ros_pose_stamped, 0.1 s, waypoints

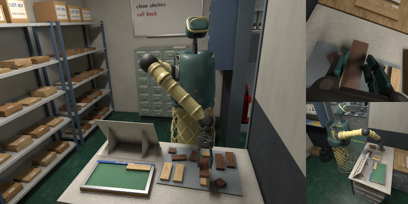R 861 -18 142, 45 -6 -89, -14 -99 0, 48. Base. Camera 1777 -174 860, -93 -10 -36, -9 99 -5
pose: {position: {x: 0.8607, y: -0.0175, z: 0.1416}, orientation: {x: 0.970, y: -0.069, z: 0.233, w: 0.017}}
gripper: {position: 0.0484}
base: {forward: 0.0000, left: 0.0000, turn_left: 0.000}

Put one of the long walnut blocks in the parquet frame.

pose: {position: {x: 0.8673, y: -0.1058, z: 0.1423}, orientation: {x: 0.969, y: -0.083, z: 0.230, w: 0.019}}
gripper: {position: 0.0386}
base: {forward: -0.0001, left: 0.0000, turn_left: -0.001}
